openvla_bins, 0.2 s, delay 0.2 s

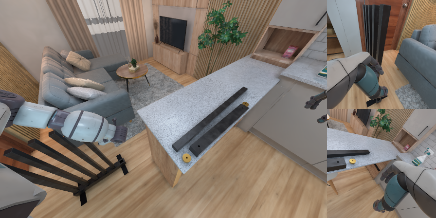R 744 16 530, 1 70 72, 34 -68 65, 75, tips 22 10 153, 30 105 155, 6 106 155. L -411 211 825, -20 16 97, 88 -40 24, 44, tips 21 -26 153, 30 -90 155, 6 -90 154. Base. Head 20 46. Camera 1393, 0 -69 -72

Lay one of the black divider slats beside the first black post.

128 128 128 128 128 128 160 128 128 128 128 128 128 128 128 128 110 166 144 146 99 130 95 128 128 128 128 128 128 128 128 128 128 128 128 128 128
